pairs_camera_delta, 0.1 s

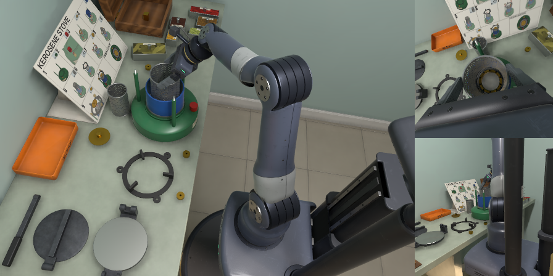R -139 -213 1072, -70 31 64, 14 -82 55, 101. Base. Camera 1035, 9 -54 -84

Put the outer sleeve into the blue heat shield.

position x=-1 y=+7 z=+10 rotation rx=+0.1 ry=-0.2 rz=-0.4 grip=-5 | base forward=+0 left=+0 turn_left=+0.0
